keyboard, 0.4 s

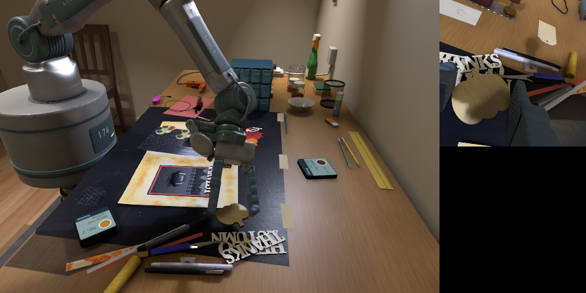R -7 394 424, -17 62 -77, -99 -11 13, 66. Camera 1196, 0 51 86, 100 0 0

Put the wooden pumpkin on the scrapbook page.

> a64 r3 w38 k1 q1 x2
